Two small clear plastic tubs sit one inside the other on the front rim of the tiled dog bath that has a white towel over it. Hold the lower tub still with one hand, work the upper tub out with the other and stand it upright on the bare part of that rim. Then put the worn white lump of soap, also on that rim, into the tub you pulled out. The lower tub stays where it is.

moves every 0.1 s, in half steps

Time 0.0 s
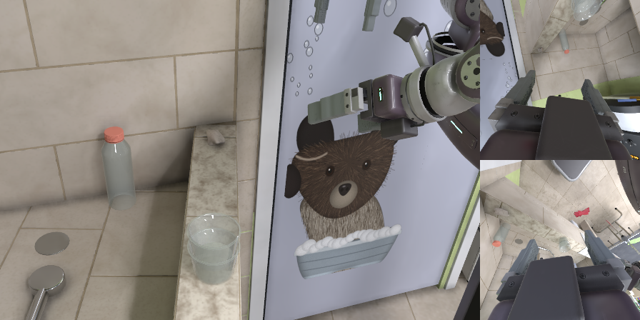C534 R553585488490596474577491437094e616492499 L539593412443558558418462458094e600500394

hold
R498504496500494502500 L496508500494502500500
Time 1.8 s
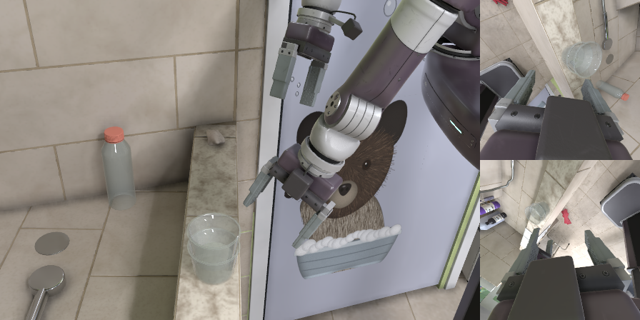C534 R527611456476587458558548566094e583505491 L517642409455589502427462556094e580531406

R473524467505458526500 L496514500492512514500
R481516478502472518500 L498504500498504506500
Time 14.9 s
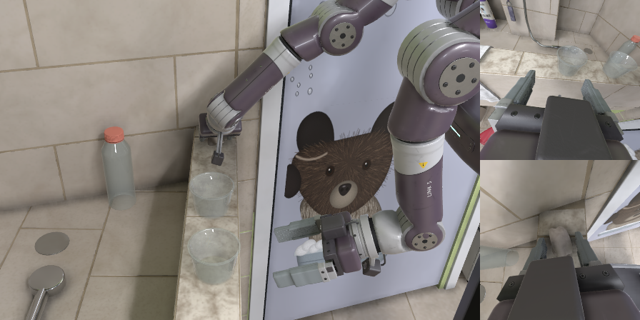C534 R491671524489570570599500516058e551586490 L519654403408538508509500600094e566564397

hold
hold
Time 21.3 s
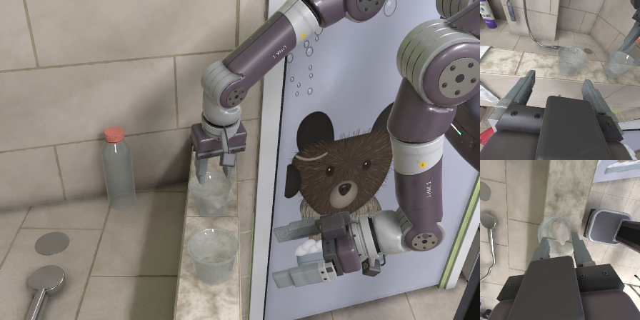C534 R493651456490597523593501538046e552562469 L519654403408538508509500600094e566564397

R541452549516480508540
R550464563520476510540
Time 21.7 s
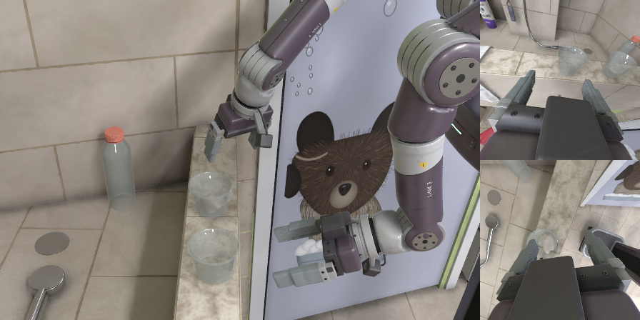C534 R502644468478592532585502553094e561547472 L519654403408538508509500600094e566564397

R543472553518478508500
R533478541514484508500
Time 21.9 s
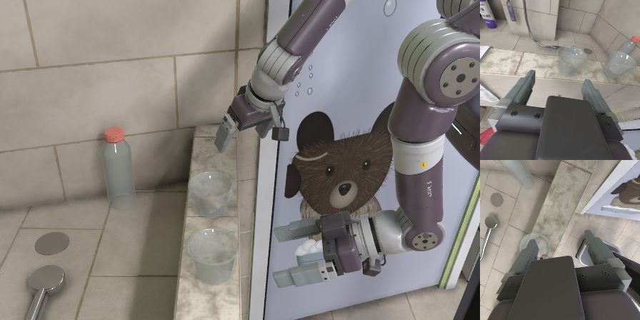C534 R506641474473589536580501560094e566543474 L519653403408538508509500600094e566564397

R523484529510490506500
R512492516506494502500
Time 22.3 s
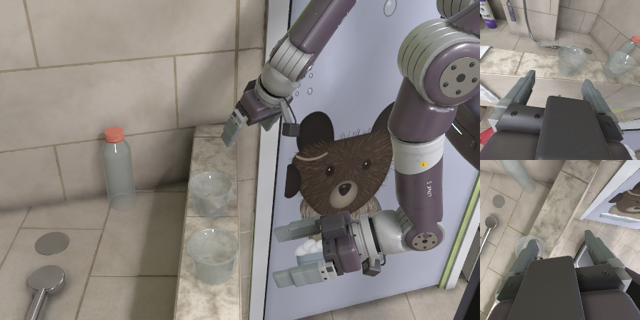C534 R508640476470588538578500563094e570540476 L519654403408538508509500600094e566564397

hold
hold
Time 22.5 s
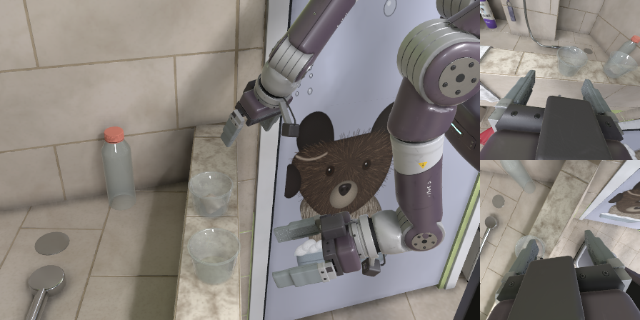C534 R508640476470588538578500563094e569540476 L519654403408538508509500600094e566564397

hold
hold
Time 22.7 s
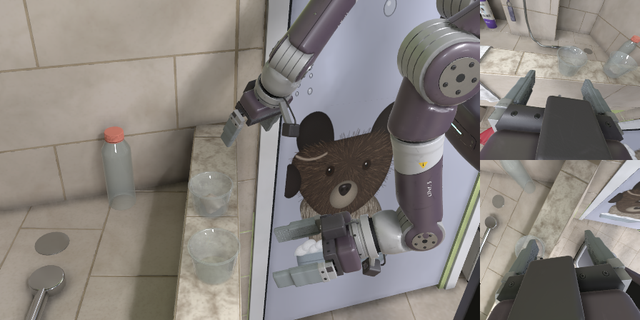C534 R508640476470588538578500562094e569540476 L519654403408538508509500600094e566564397

hold
hold
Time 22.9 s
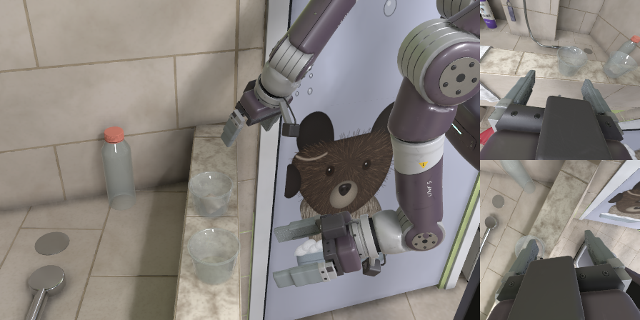C534 R508640476470588538578500562094e569540476 L519654403408538508509500600094e566564397

hold
hold
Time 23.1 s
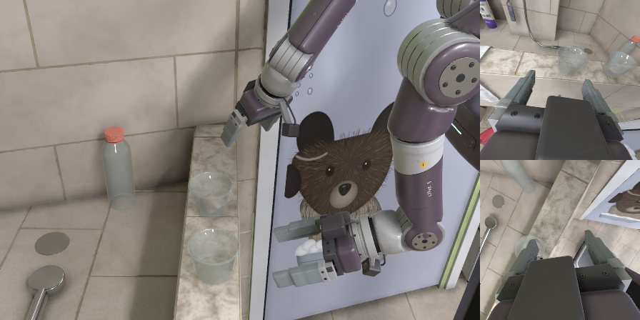C534 R508640476470588538578500562094e569540476 L519654403408538508509500600094e566564397

done
